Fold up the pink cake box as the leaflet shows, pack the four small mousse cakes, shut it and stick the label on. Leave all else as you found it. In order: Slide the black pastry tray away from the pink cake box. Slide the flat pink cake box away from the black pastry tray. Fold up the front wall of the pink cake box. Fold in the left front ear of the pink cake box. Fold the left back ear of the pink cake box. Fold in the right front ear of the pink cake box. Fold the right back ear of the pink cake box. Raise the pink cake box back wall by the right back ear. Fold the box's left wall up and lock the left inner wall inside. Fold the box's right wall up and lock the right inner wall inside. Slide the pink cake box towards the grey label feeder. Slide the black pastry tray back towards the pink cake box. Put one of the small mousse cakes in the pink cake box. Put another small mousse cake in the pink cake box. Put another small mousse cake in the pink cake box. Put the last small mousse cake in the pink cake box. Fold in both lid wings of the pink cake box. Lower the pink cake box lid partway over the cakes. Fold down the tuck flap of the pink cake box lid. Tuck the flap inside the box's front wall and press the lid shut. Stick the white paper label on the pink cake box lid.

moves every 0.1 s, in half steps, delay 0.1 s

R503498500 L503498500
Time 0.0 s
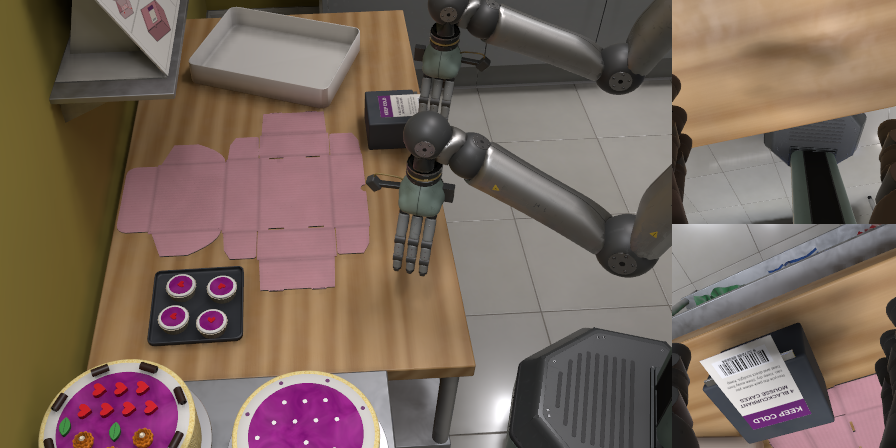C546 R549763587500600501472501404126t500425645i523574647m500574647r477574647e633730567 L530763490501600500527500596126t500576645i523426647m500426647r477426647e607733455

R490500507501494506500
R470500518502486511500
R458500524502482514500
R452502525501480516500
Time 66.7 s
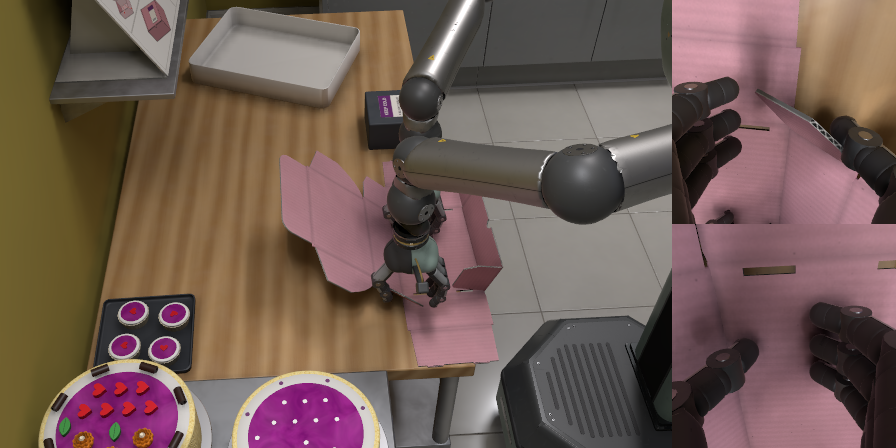C546 R532789522501600500600499509034t500473645i523526647m500525647r477525647e563684579 L526778472505600501400505493060t500541645i523462646m500463646r477463646e570672427

Rr500502501 L492494559
Ri500502501 L487506555
L484514553
L483522544
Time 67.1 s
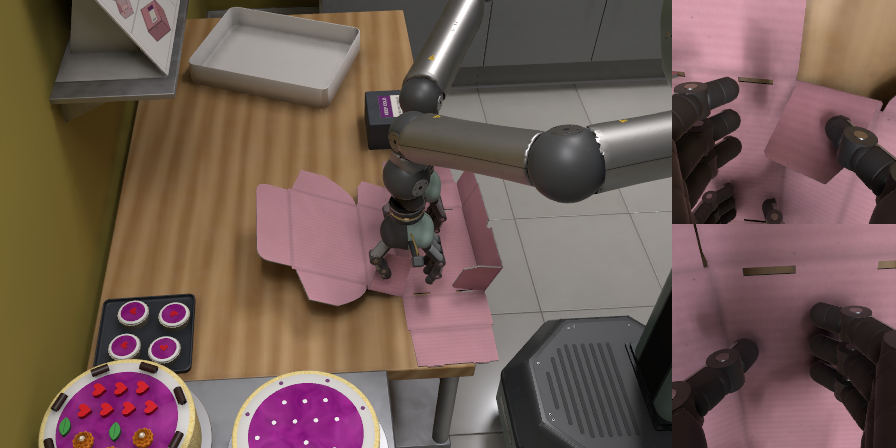C546 R532789522501600500600499509034t500473645i523526647m500525647r477525647e563684578 L525778483505600500400505494057t500538645i523462646m500462646r477463646e568672437

L485526538
L488530526t500501500
L491530519
L495520511
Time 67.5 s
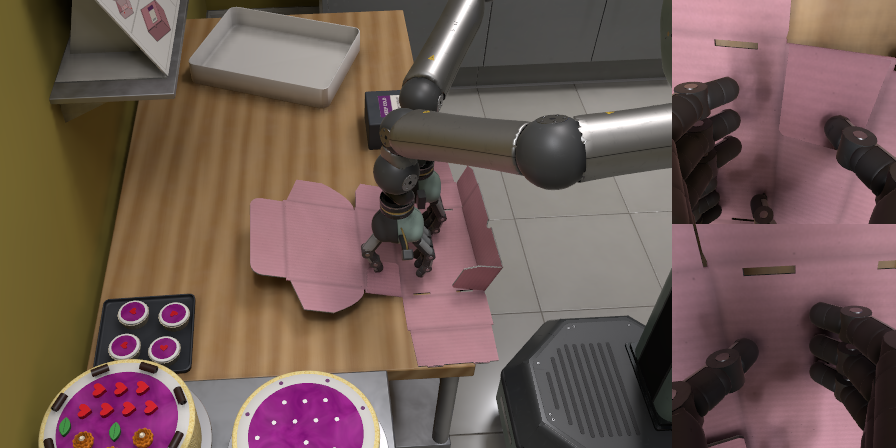C546 R532789522501600500600499509034t500473645i523525647m500525647r477525647e563684578 L521784491506600500400506494057t500537645i523462646m500462646r477463646e566677447

Lt500502500
Ri500501501
L500498497
Rm500499500 L505482489
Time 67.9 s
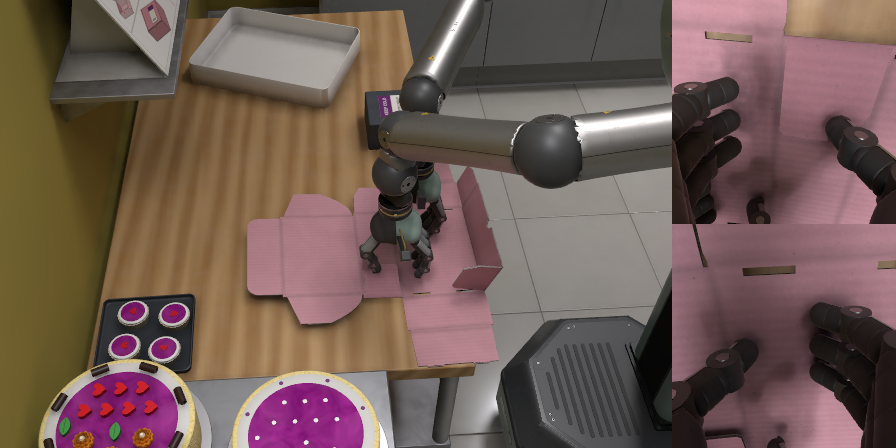C546 R532789522501600500600499509034t500473645i523525647m500525647r477525647e563684578 L521785492505600500400505494058t500538645i523462646m500462646r477463646e566678450

L511464478t500502500
L515458469e503462458
L518464461e504460456
Re502512497 L522466456
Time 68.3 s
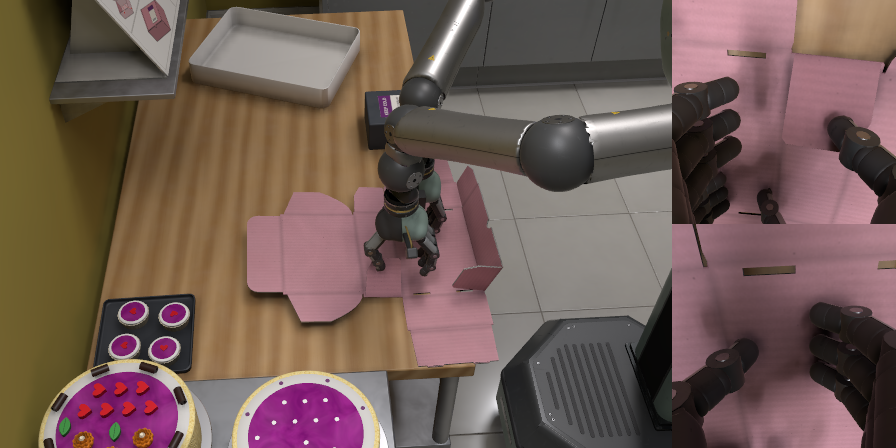C546 R532789522501600500600499509034t500473645i523526647m500525646r477525646e563684578 L523779489505600500400505494059t500540645i523462646m500462646r477463646e567673443

Rt500499501 L524466456t500500501
L526462457
Rm500499501 L529464460t500499500
L519474474
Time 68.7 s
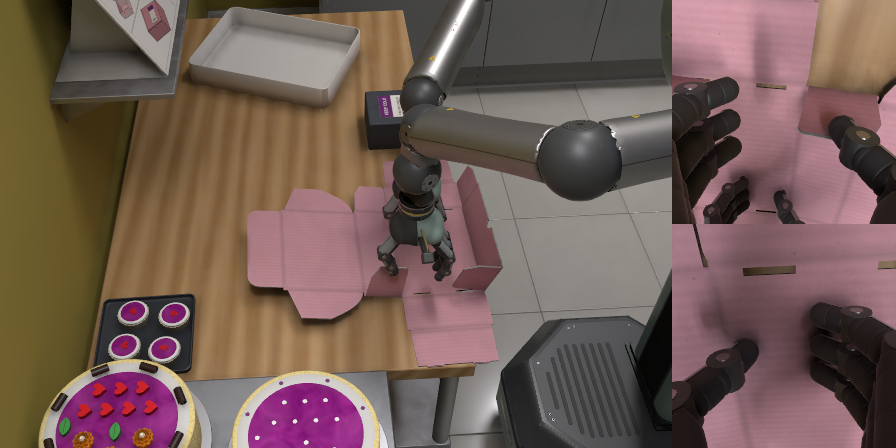C546 R532789522501600500600499509034t500473645i523526647m500525646r477525646e563684578 L529770478505600500400505494060t500540645i523462646m500462646r477463646e569665431

L506490492
hold
hold
hold
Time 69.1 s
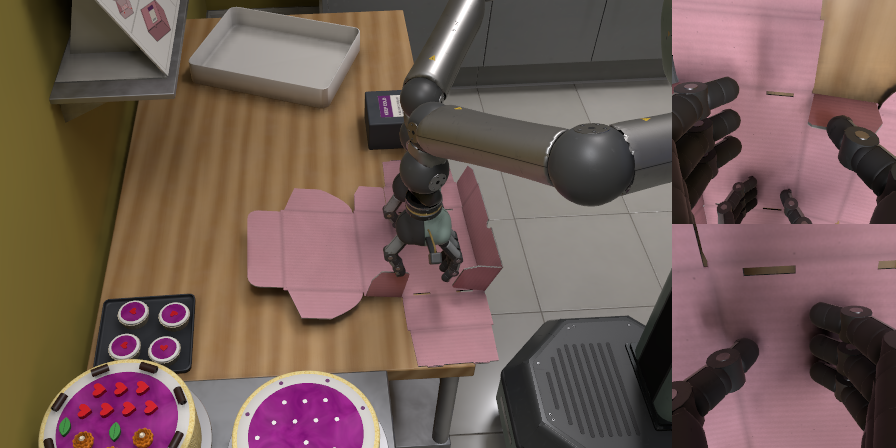C546 R532789522501600500600499509034t500473645i523526647m500525647r477525646e563684578 L530768476505600500400505494059t500539645i523462646m500462646r477463646e571663426

hold
Ri500500501 L510500520500500503500t500497500i500503500m500503500r500503500
Rr500502502 L519498541t500493500i500506500m500507500r500506500
L522498551499500504500t500490500i500510500m500510500r500510500
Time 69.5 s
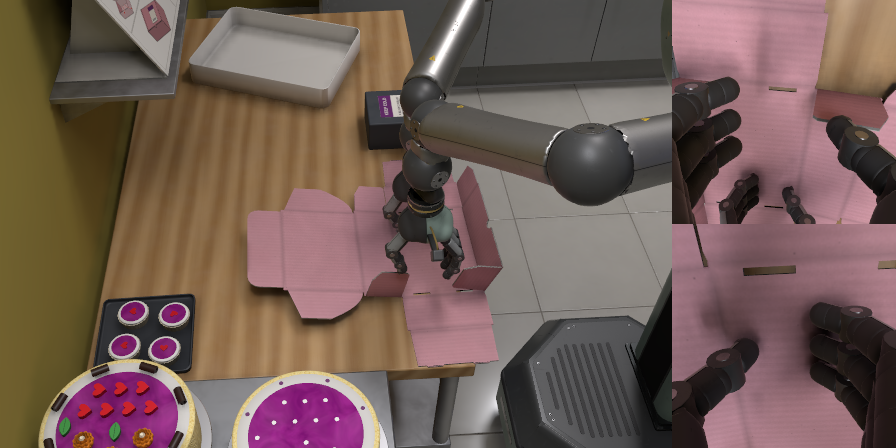C546 R532789522501600500600499509034t500473645i523526647m500525647r477525646e563684578 L532768479504600500400504494056t500538645i523463646m500464646r477464646e571663427

Rt500498500 L522498551499500504500t500493500i500506500m500506500r500506500
L522498548499500504500t500494499
L522502545499500504500t500499500m500501500
Rr500503501 L516530529500500503500t500497500i500504500m500504500r500504500
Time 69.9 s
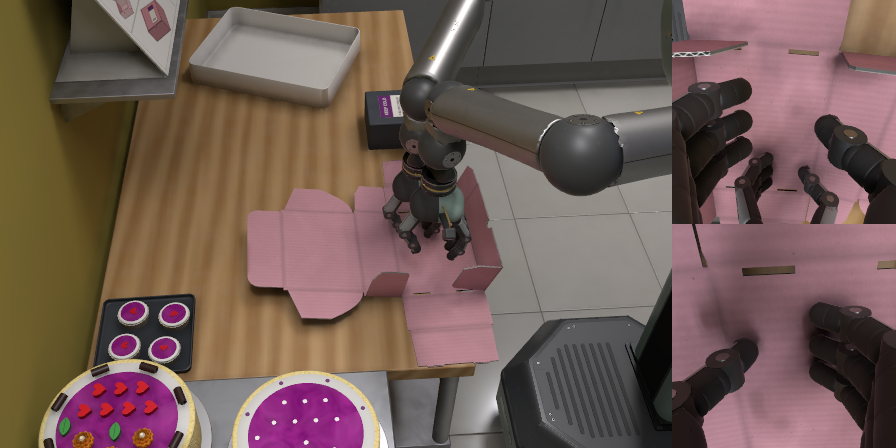C546 R532789522501600500600499509034t500473645i523525647m500525647r477525647e563684578 L537767490501600500400501494041t500530645i523470646m500471647r477471647e569664431

L509558511t500495499i500503500m500503500r500503500
Ri500501500 L504572501t500486497i500507499m500507499r500507499
Rm500500501 L503570500t500499500i500501500m500502500r500502500
Rt500499501m500500501 L503562502t500497500i500502500m500503500r500503500
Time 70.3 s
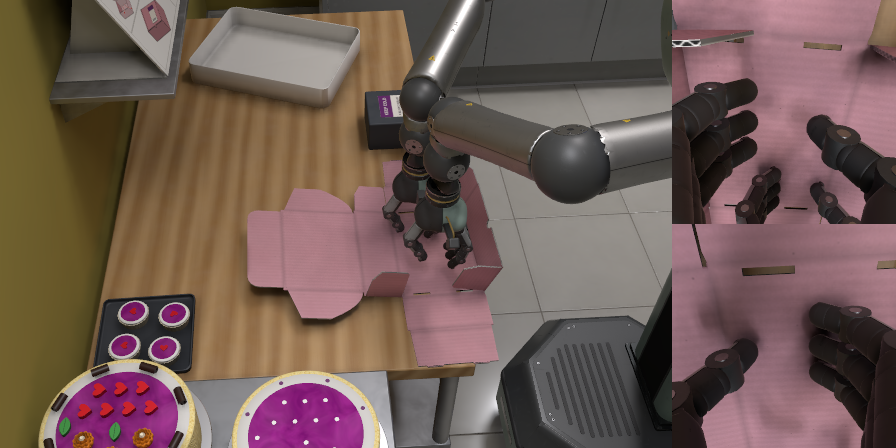C546 R532789522501600500600499509034t500473645i523525646m500525646r477525646e563684578 L539779492500600500400500494029t500523643i523475646m500476646r477475646e568670435

Rm500500501 L503552502t500505502i500500501m500499501r500499501
Ri500500501r500503502 L503544500m500499500
Rm500500501 L501534498t500503501r500499500
L500526500
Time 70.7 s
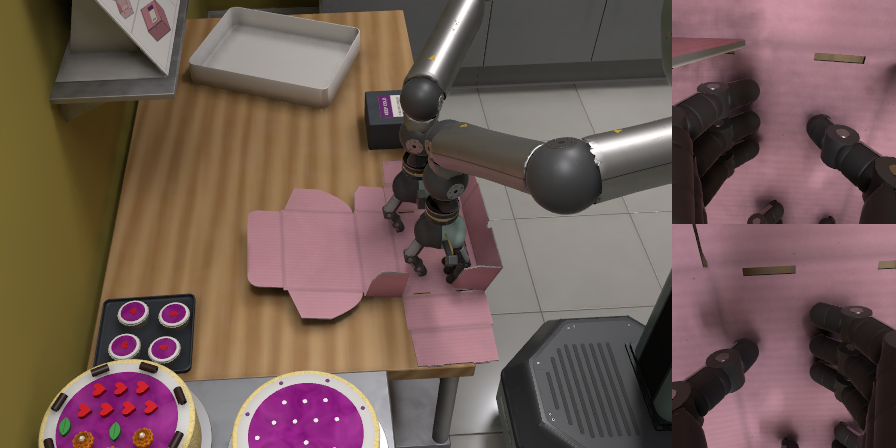C546 R532789522501600500600499509034t500473645i523525646m500525646r477525646e563684578 L539789492500600500400500494031t500525645i523475646m500476646r477476646e568678437

Rr500504502
Lt500503501i500499501m500498501r500499501
hold
Rt500501500i500501501m500502501r500505502 L498520499t500500501i500501501m500500501r500500501
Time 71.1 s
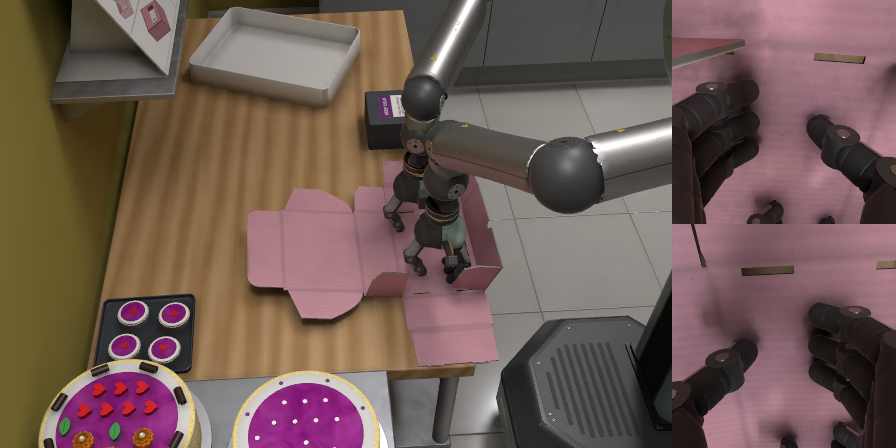C546 R532789522500600500600500509034t500473645i523525646m500524646r477524646e563684578 L539789492500600500400500494031t500525644i523475646m500476646r477475646e568678437

Rt500501500 L497494498t500497501i500504501m500503501r500503501
Rt500501500i500501501 L495466496500498500500m500504501
Rt500499500 L489440495500484500500t500499500i500501500m500501500r500501500
Rt500499500 L485432489498466499500t500491498i500505499m500505499r500504499
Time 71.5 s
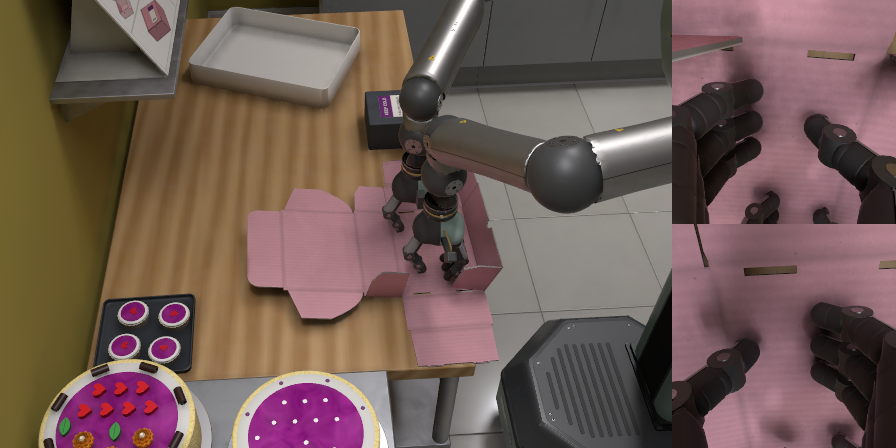C546 R532789522501600500600499509034t500474645i523526647m500526647r477526647e563684578 L538784492500600500400500492027t500523645i523478647m500478647r477477647e568676436

L481440486497446498500t500499500i500502500m500502500r500502500e501470496
L475448484497432498500t500497499i500502499m500502499e496470502
Re503518500 L467458481497428498500t500502500i500501500m500500501r500501500e497470508
Ri500499501e503520500 L465468480498426496500i500500501m500499500r500501500e496474512
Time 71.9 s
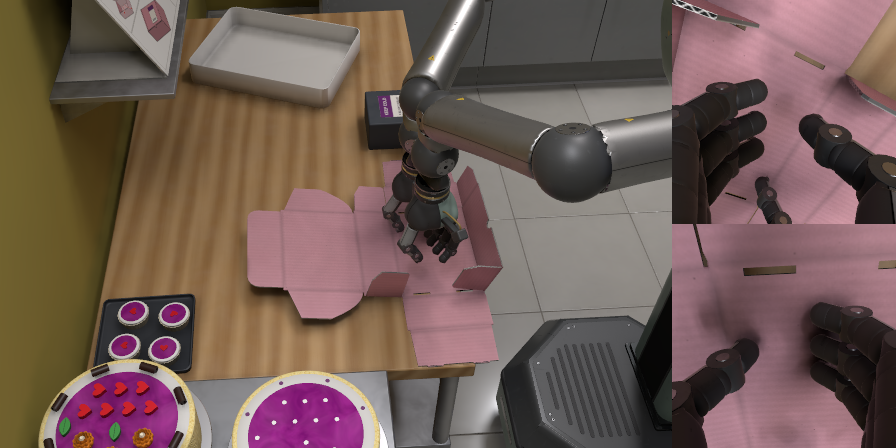C546 R532789522501600500600499509034t500473645i523526647m500525647r477525646e563684578 L533772489502600499413501451021t500519644i523480646m500481646r477479647e568669434

Rt500499501 L461478479498426496500i500500501e497480515
Rm500500501 L459488478498426496500t500501501
L458496477495426496500e493510520
Re502508497 L458500477495426496500i500500499e495504524
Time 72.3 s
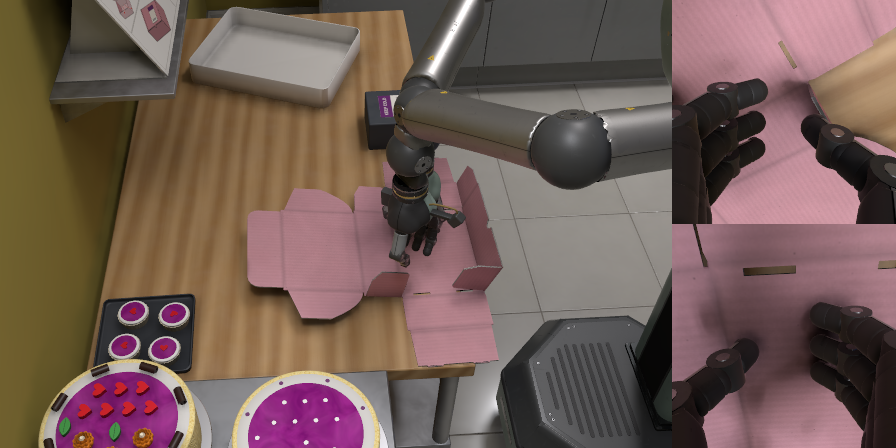C546 R532789522501600500600499509034t500473645i523526647m500525647r477525647e563685578 L525768484506600499453502412024t500521645i523480647m500480646r477480646e568666436

L459500478497432498500m500501500e494506523
L464506481498442499500
Rt500498500 L479524488498462499500
L491538496498484499500
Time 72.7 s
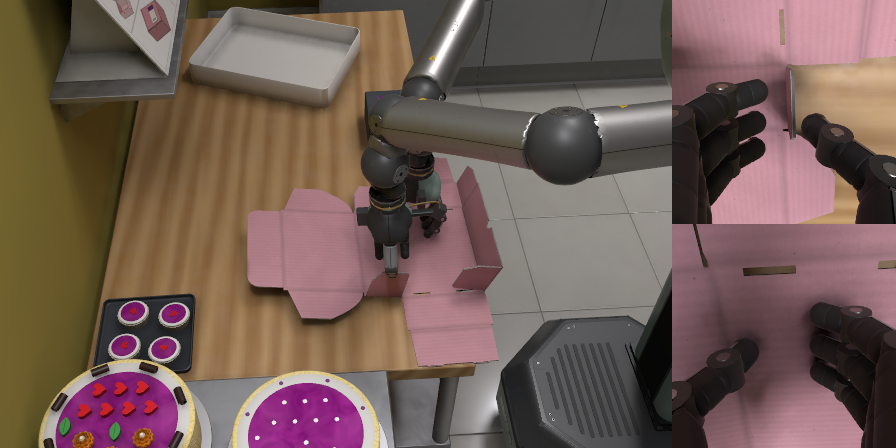C546 R532789522501600500600499509034t500473645i523526647m500525647r477525647e563684578 L517769480508600500499501400023t500521645i523480646m500480646r477480646e567668441

L498548499500496500500
L500546500
L500528500
hold
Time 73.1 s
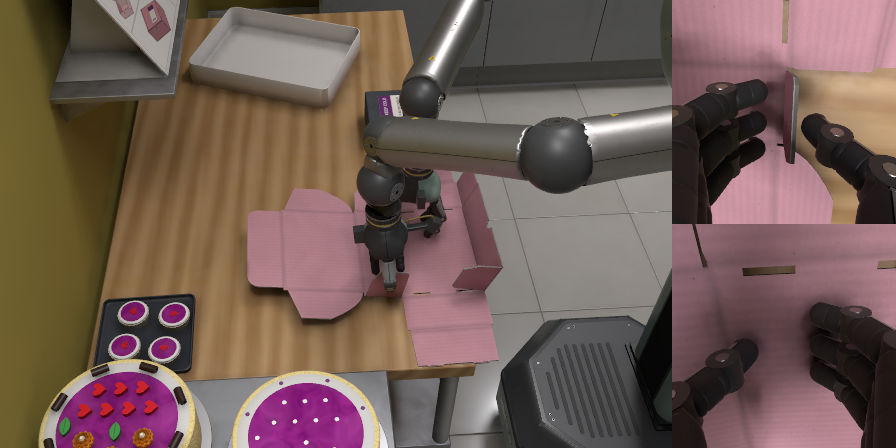C546 R532789522501600500600499509034t500473645i523525647m500525647r477525647e563684578 L516778479509600501503500400023t500521645i523480646m500480646r477480646e567674443

hold
Ri500499500
hold
Rt500499501m500501501
Lt500496499i500503500m500503500r500503500
Lt500494499i500504500m500504500r500505500
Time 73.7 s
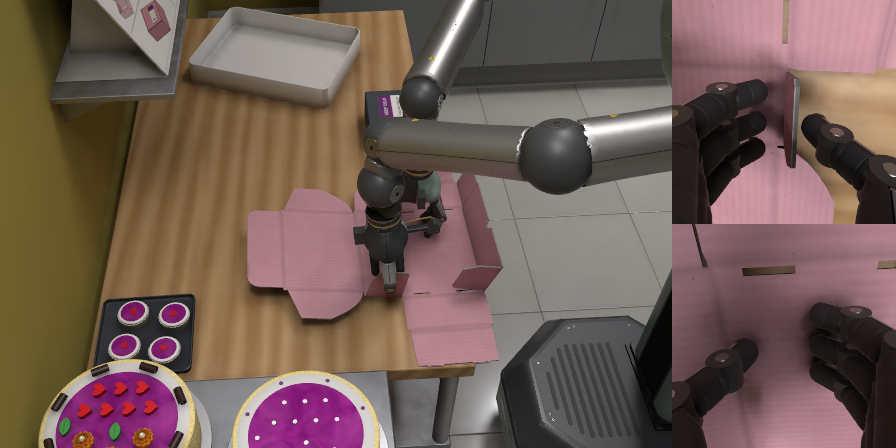C546 R532789522501600500600499509034t500473645i523525647m500525647r477525647e563684578 L516778479509600501503500400023t500521645i523480646m500480646r477480646e567675444

Lt500494500i500504500m500504500
Li500504500m500505500r500505500
Lt500496500i500504500m500505500r500505500
Lt500495500i500504500m500505500r500505500
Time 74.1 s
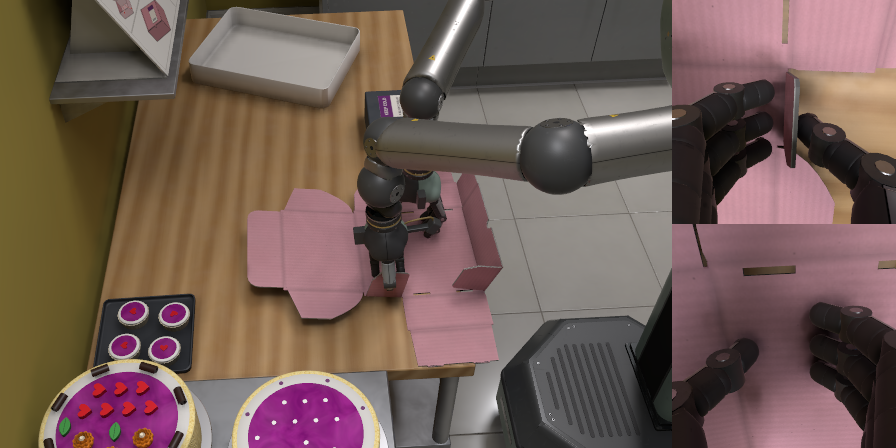C546 R532789522501600500600499509034t500473645i523526647m500525647r477525647e563684578 L516778479509600501503500400012t500516645i523485646m500486646r477486647e567675444

L500502500t500495500i500504500m500505500r500505500
Lt500495500i500504500m500505500r500505500
Lt500495500i500504500m500505500r500505500
Ri500498501 Lt500495500i500504500m500505500r500505500
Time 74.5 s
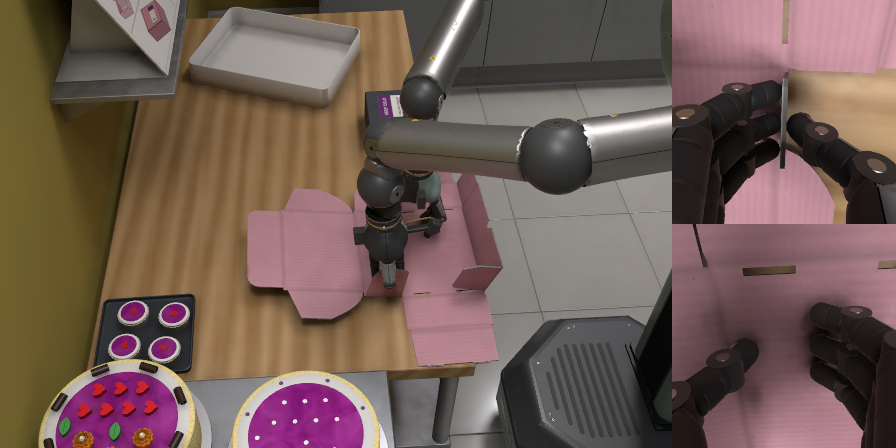C546 R532789522501600500600499509034t500473645i523526647m500525647r477525647e563684578 L516778479509600501503500400001t500511645i523490646m500491647r477492647e567675444

Lt500500499i500505500m500501500
Lt500497498i500501499m500502499r500501499
Lt500492496i500502498m500504498r500503498
Ri500498500 Lt500487495i500503498m500505498r500504498
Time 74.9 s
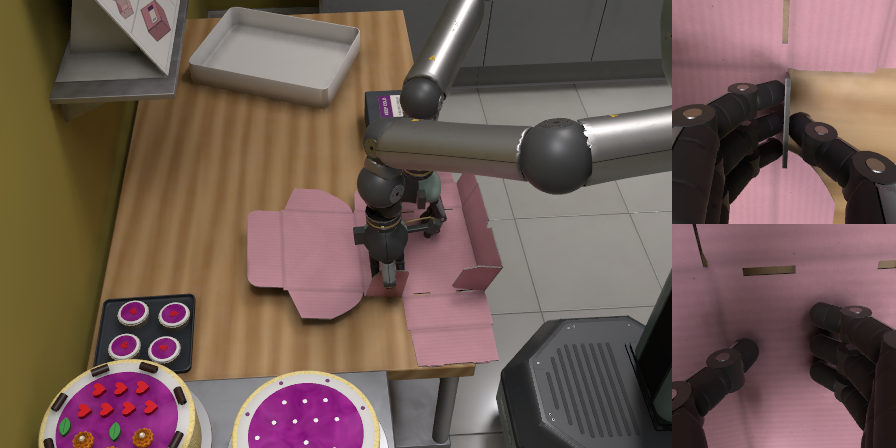C546 R532789522501600500600499509034t500473645i523525647m500525647r477525647e563684578 L516778479509600501503500400000t500511645i523492647m500493647r477494647e567675444

Lt500488495m500505498
Li500504498r500505498
Li500505498m500506497
Rt500498500
L506498499499498502500
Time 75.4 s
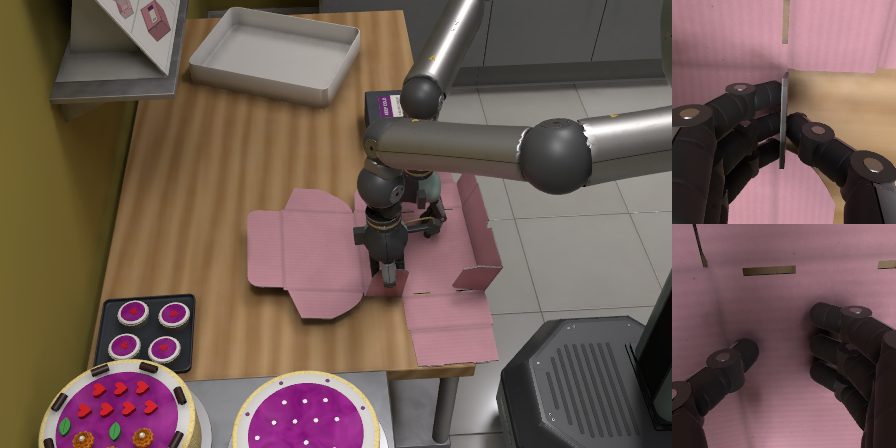C546 R532789522501600500600499509034t500473645i523525647m500525647r477525647e563684578 L516778479509600501503500400000t500509645i523491646m500493647r477494647e567675444

L516494502499494504500
L525492506500492507500
L528494506500492507500
Rr500505502 L529496504498490506500
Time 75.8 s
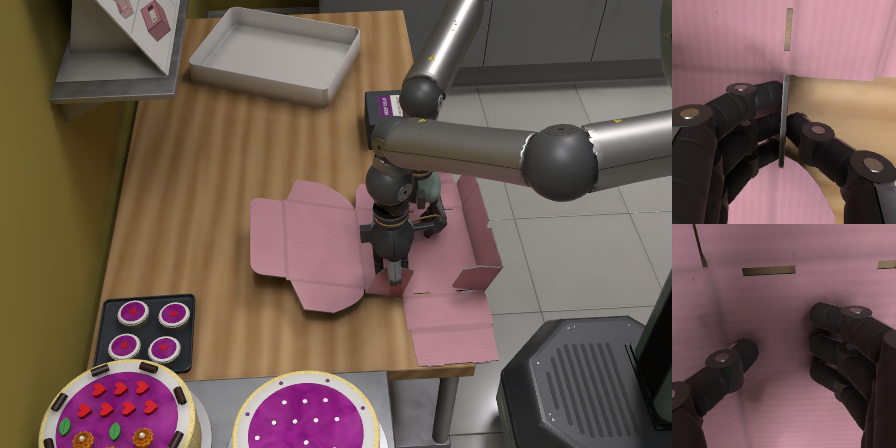C546 R532789522501600500600499509034t500473645i523525647m500525647r477525647e563684578 L519777480505600500506500400000t500509645i523491646m500493647r477494646e567674438

L531498505499490504500
L525500506499492504500
hold
hold
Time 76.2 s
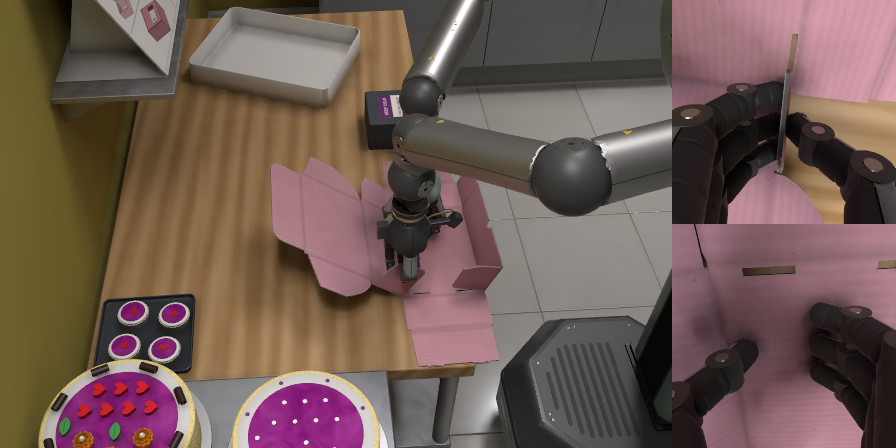C546 R532789522501600500600499509034t500473645i523525647m500525647r477525646e563684578 L524777481499600500513500401000t500509645i523492646m500493647r477493647e569674432

Rt500499501
hold
Lt500495498i500502499m500503499r500503499
Rm500501501 Lt500501500i500501500m500501500r500501500
Ri500497500 Li500499500m500499500r500499500
L503502500
Lt500500499i500498500m500499500r500499500
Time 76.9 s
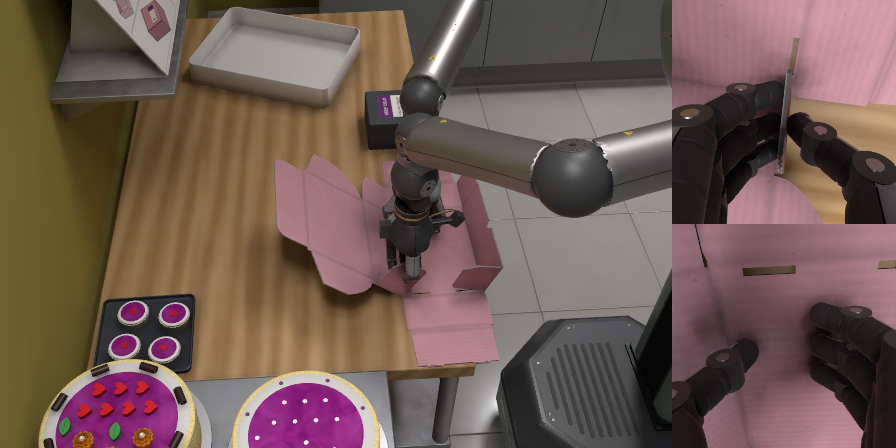C546 R532789522501600500600499509034t500473645i523525647m500525647r477525647e563684578 L524777481499600500513500401001t500511645i523491646m500492647r477492647e569674432

Lt500501500i500498500m500498500r500498500
Lt500505500i500495500m500495500r500494500
Rt500498501 Lt500510500i500491500m500492500r500490499
L500500500t500511500i500489501m500489500r500489500
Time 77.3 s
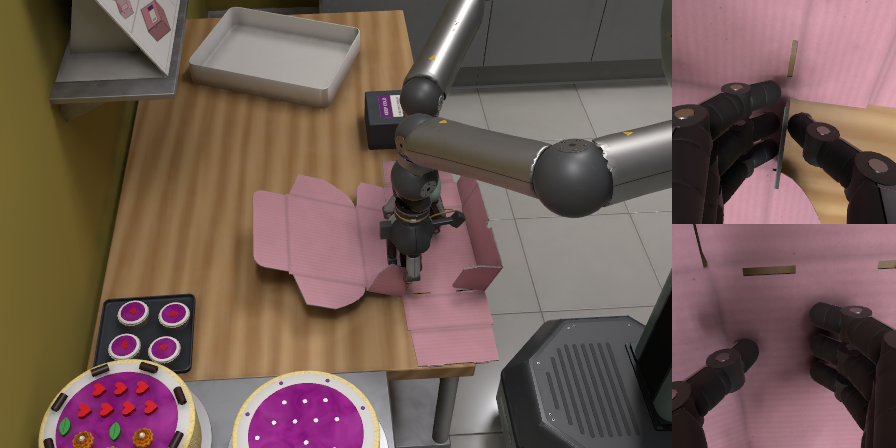C546 R532789522501600500600499509034t500473645i523525647m500525647r477525647e563684578 L525777481500600500513500401006t500513645i523488646m500488647r477488647e569674432

Lt500512500i500488500m500488500r500489500
Lr500492500
Li500496500
Lt500503500
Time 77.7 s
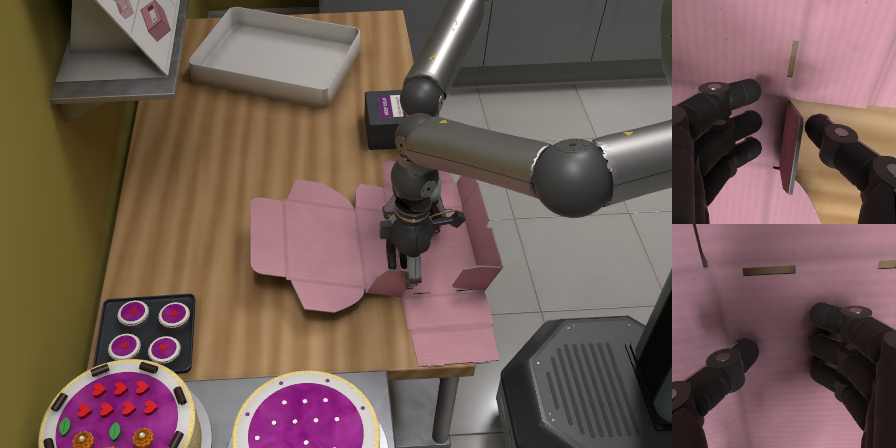C546 R532789522501600500600499509034t500473645i523525647m500525647r477525647e563684578 L525777481500600500513500401030t500525645i523475646m500476647r477477647e569674432

hold
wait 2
L498486499500502500500
L497464498500504500500
L496450499500506500500
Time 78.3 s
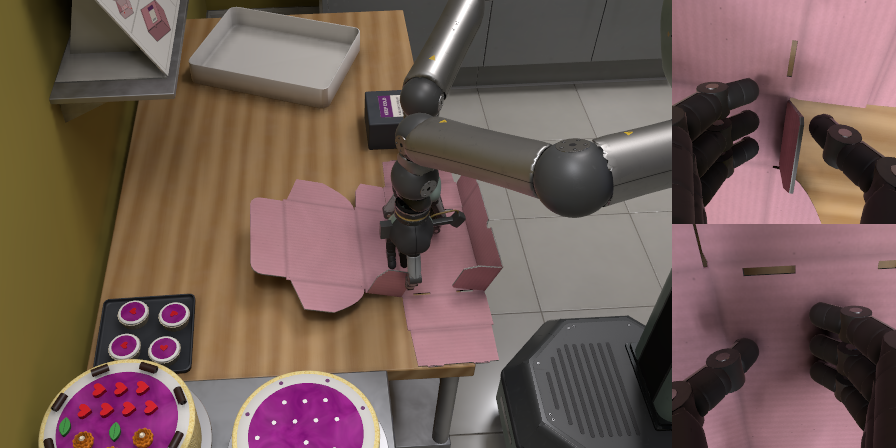C546 R532789522501600500600499509034t500473645i523525647m500525647r477525647e563684578 L525777481500600500513500401033t500527645i523475647m500475647r477475646e569673432

L500448500501512498500e501458498
L506462505501530498500e499448504
L513484512500554500500e499460509
L521500518500572500500e499478509
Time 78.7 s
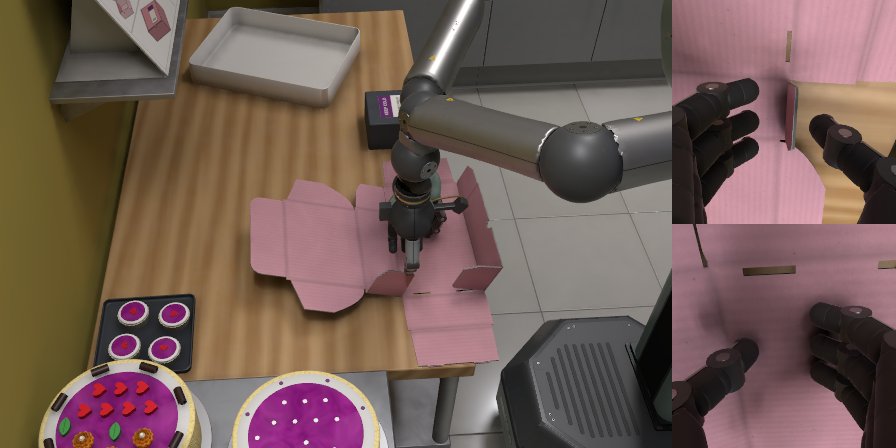C546 R532789522501600500600499509034t500473645i523525647m500525647r477525647e563684578 L525766481500600500500500400034t500527645i523475647m500475647r477475646e569664431

L524506518498582499500
L524506518498582499500
Rt500498500i500496500 L525506520500582500500
L526506519501582498500
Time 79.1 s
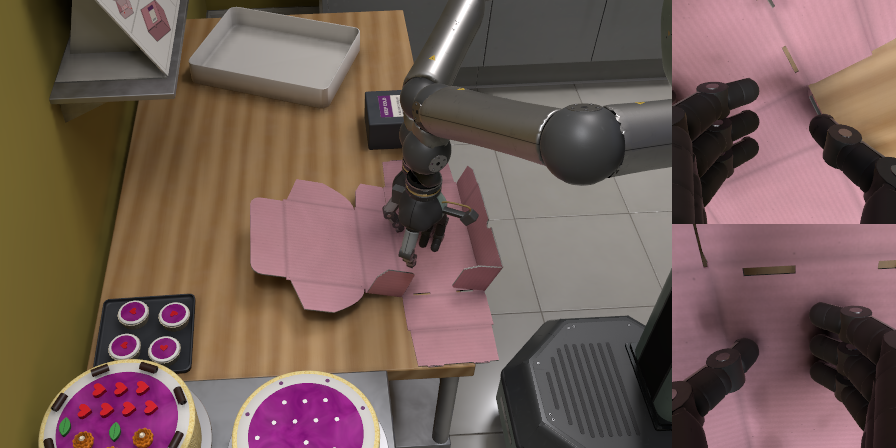C546 R532789522501600500600499509034t500473645i523525647m500525647r477525647e563684578 L530766485500600500445500417034t500527645i523475647m500475647r477475646e569660433

L526506519501584498500
L526506519500584500500
L526506519500582500500
L521520515500564500500
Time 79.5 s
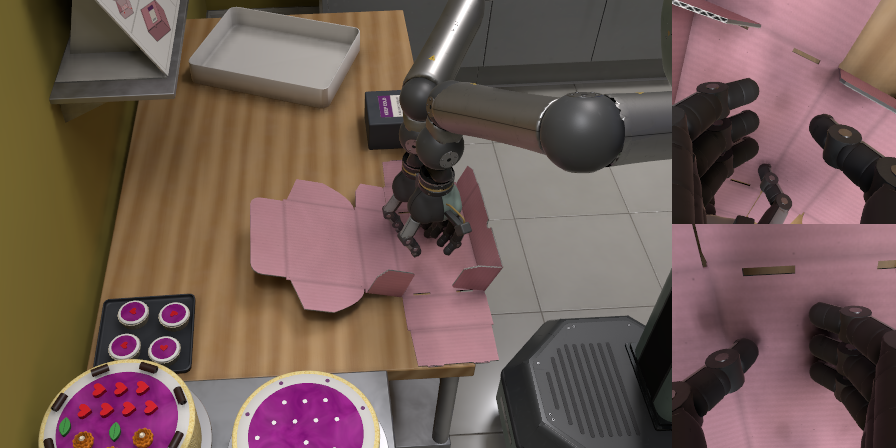C546 R532789522501600500600499509034t500473645i523525647m500525646r477525646e563684578 L536767489500600500406500466034t500527645i523475647m500475647r477475646e569657435

Rt500498501 L513548509500530500500
Ri500497501m500502501 L506566505
Rr500506502 L503568502500500500500
L503564502
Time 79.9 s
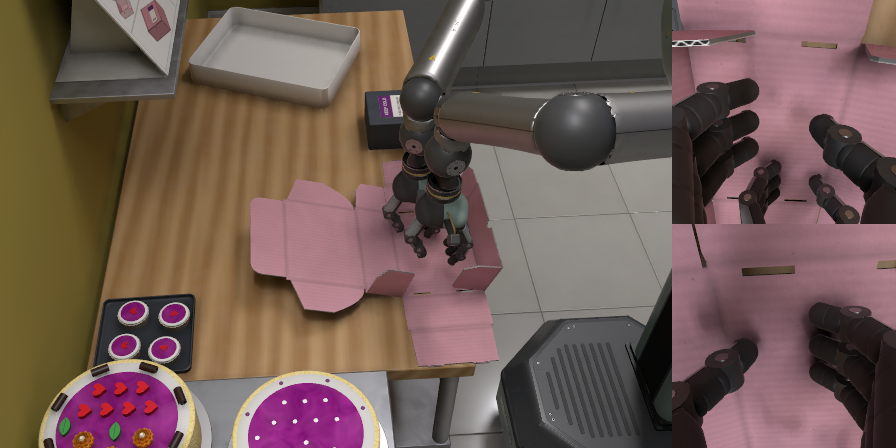C546 R532789522501600500600499509034t500473645i523525647m500525646r477525646e563684578 L539776492500600500400500494034t500527645i523475647m500475647r477475646e568661438

L503556502
L500546503
L502538501
Rt500499501i500497500 L500524500
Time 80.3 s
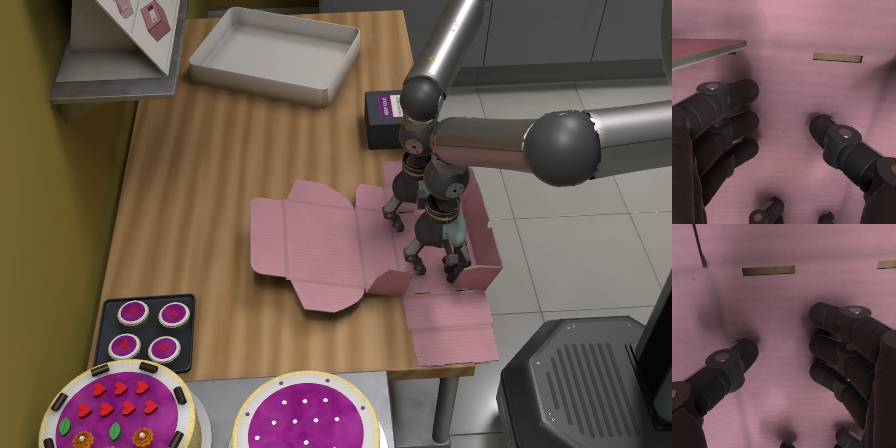C546 R532789522501600500600499509034t500473645i523525647m500525647r477525646e563684578 L539789492500600500400500494033t500527645i523475647m500475647r477475646e567670441

L501526498
hold
Rm500503501r500507502 Lm500499501r500499501
hold
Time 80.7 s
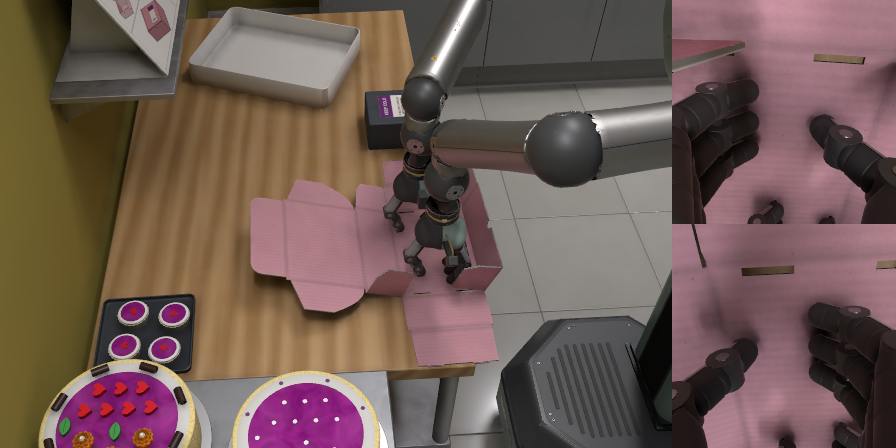C546 R532789522500600500600500509034t500473645i523525647m500525646r477525646e563684578 L539789492500600500400500494034t500527645i523475646m500475646r477475646e567670441

R504508505t500499500i500498500 Li500500501
R505478514500502500500
R511450523500504500500i500499500m500503501r500507502 Li500500501r500499501
R516430522500504503500t500501500i500502500m500499500r500499500 Lt500497499i500502500m500502500r500501500
R528434526499502504500r500495498 Lt500494499i500504500m500504500r500503500
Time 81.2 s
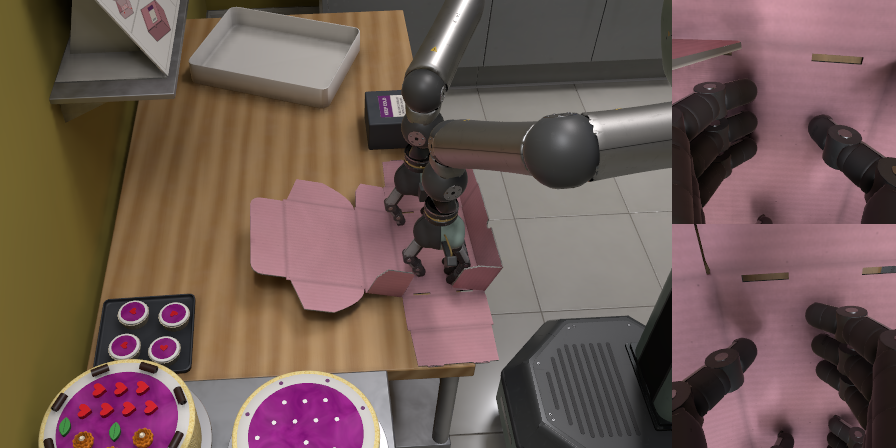C546 R533784524501600500600499507037t500472645i523523647m500527647r477531648e563681582 L539789492501600500400501494034t500526644i523474646m500474646r477474646e567670441

R545444530498500506500m500498499e504454555 Lt500493499r500504500
R563456536500502507500e509452559 L503524500t500492499i500505500m500504500r500504500e497512510
R579464540500502510500e514464559 Lm500504500
R588472542499500512500r500499500e518466560 Lt500495499i500504500e499512509
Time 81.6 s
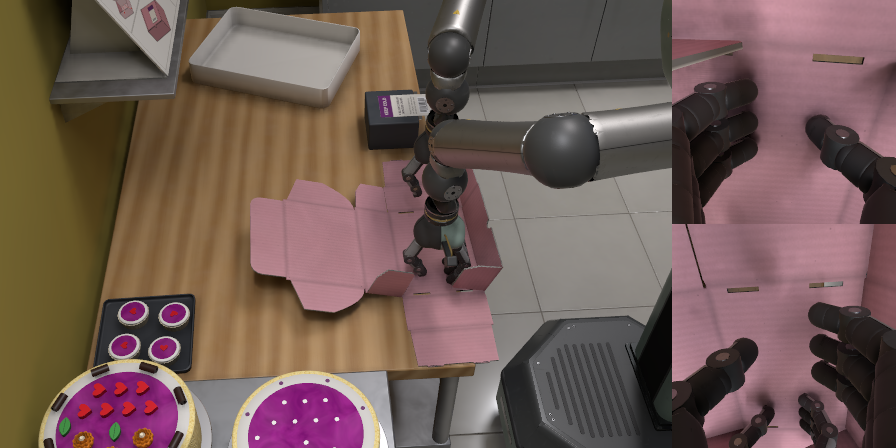C546 R543772531495600500600505506035t500473645i523525647m500525647r477526647e564671595 L539789492501600500400501494031t500523644i523474646m500475646r477475646e567670442

R590480543496498512500e521468557 Lt500498500
R588494546490500510500e528486570 Lt500501500i500503500m500502500r500502500
R586510552484500508500e544516593 Lt500502501i500502501r500501501
R582526557478500506500e569548619 Lt500503501i500501501m500501501
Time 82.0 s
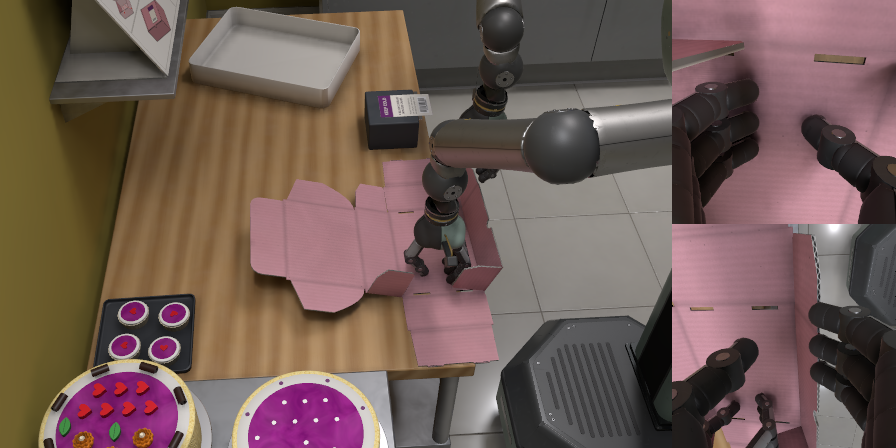C546 R562767540486599496599515505034t500473645i523525647m500525647r477525646e569666609 L539789492501600500400501494028t500521643i523475646m500475646r477475645e567669442

R578540556473500507500
R552550540472502512500 Lt500504501m500500501r500500501
R514560518471506519500
R483566503471508523500e617572577 Li500500501
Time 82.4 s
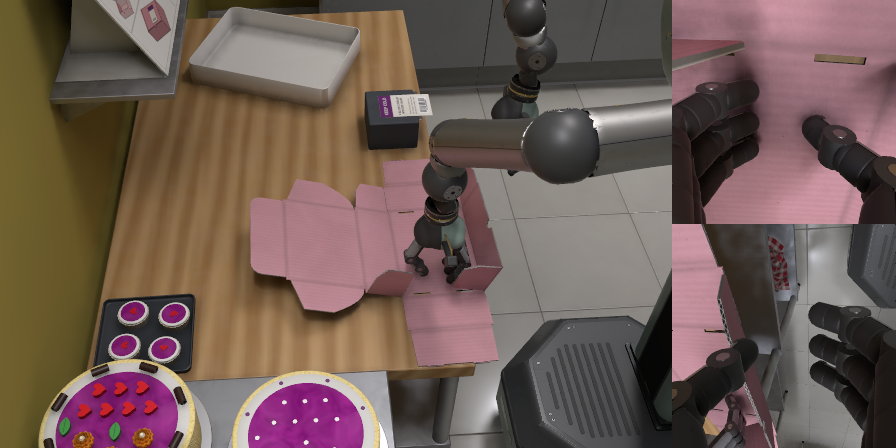C546 R578774550478595477597522501034t500473645i523525647m500525647r477525646e589678636 L540789492501600500400501494028t500522643i523475646m500476646r477476645e567669442

R468568499472508524500e600566553
R460556501478508524500e566552525
R450524498488504516500e518522503
R443496491
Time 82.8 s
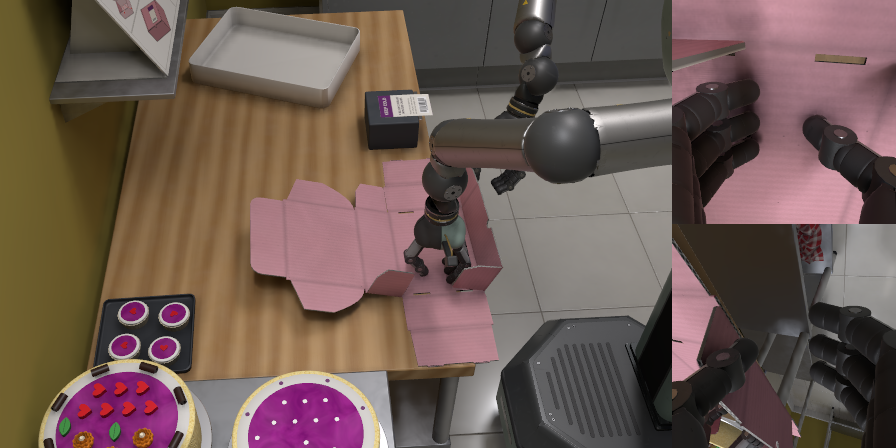C546 R573787551461584463592537489034t500473645i523525647m500525647r477525646e608691647 L540789492501600500400501494028t500522643i523475646m500476646r477476645e567669442

R442482478502498501500t500500499
R456478468512498497500 Lt500504502
R472476457526498494500e395482426
R483474448539496494500e356468378
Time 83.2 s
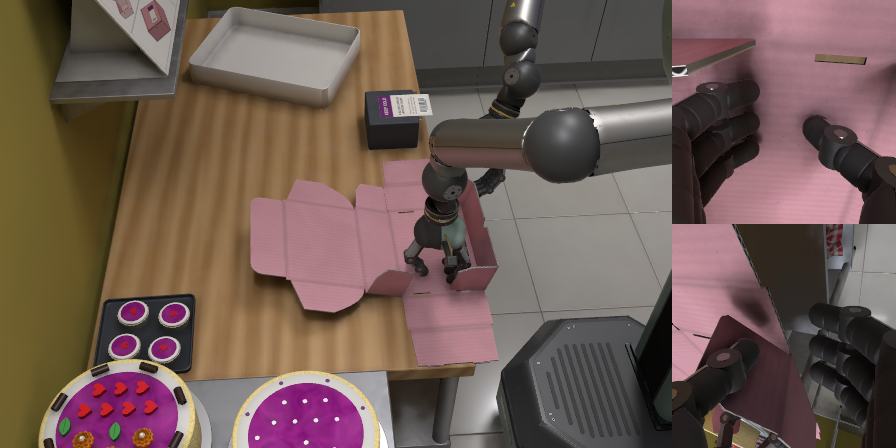C546 R562785548460584464591539490033t500474645i523525647m500525647r477525646e601690643 L540789492501600500400501494028t500522643i523475646m500476646r477476645e567669442

R490476446546494491500e351466340
R494478446544488490500e378464330
R498482452538476488500t500498501e416458353
R501488458532464486500e448464388 Lm500500501
